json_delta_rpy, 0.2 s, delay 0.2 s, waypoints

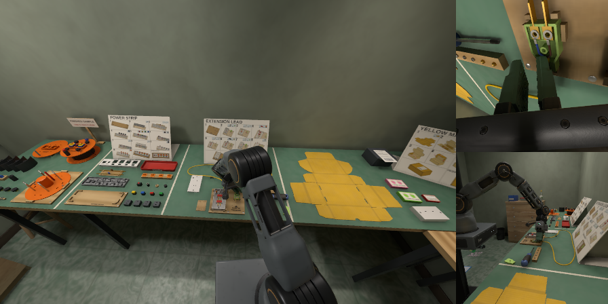R 519 74 38, -8 -50 -86, 13 85 -50, 14. Base. Camera 24 162 744, 75 -4 -65, -6 -100 0

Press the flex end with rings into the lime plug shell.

{"arm": {"position": {"x": 21.7, "y": 28.8, "z": 20.0}, "rotation": {"roll": 0.0, "pitch": -0.1, "yaw": 0.0}, "grip": 0.32}, "base": {"forward": 0.3, "left": 0.0, "turn_left": 0.0}}
